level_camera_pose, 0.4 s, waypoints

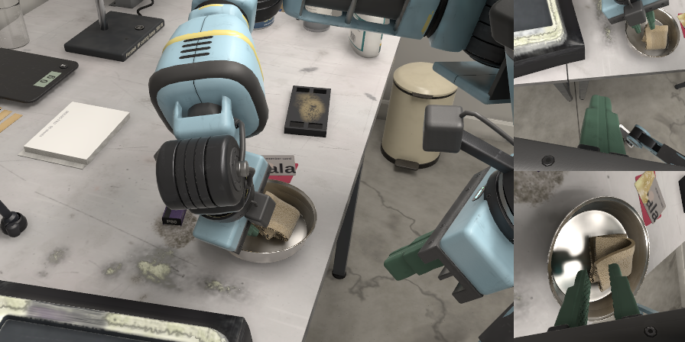R -1 506 531, 24 81 54, 35 -59 73, 22. L 129 361 323, -45 82 34, 60 0 80, 0. Camera 567, 0 63 78, 100 -1 0
R500627383524581554535441573022 L532590331455582534560500580000

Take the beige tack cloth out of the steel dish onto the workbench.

R502629385522581555531441574022
